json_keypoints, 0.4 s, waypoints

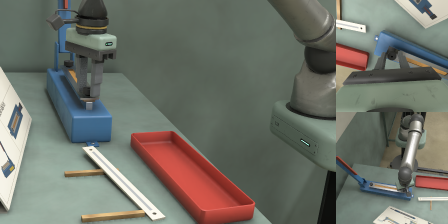R 690 85 104, 0 0 -100, 48 -88 0, 34. Camera 916 1164 422, -34 -89 -31, -94 33 9
{"arm": {"points": [689.8, 85.0, 224.4, 677.1, 109.3, 104.4, 702.9, 61.6, 104.3]}}

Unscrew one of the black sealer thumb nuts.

{"arm": {"points": [689.7, 85.0, 224.6, 685.1, 94.3, 104.6, 694.7, 76.4, 104.6]}}
